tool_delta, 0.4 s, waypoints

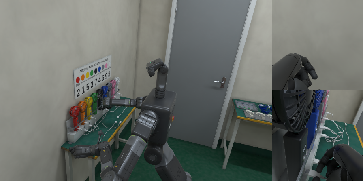R -251 934 1738, -41 87 27, 41 -9 91, 2, tips 18 34 106, 19 57 108, 7 45 64, -10 43 57, -22 42 52. L -322 863 1023, -53 66 53, 84 34 42, 12, tips 17 -28 107, 17 -66 108, 7 -43 74, -10 -41 66, -21 -39 59. Base. Camera 1023, 3 38 92, 100 -7 0

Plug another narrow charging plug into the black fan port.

R503498502499500500499t501510495i501492495m500499499r500500500l500500499 L500501500500500500501t500500500i500500500m500500500r500500500l499500500 B500500500
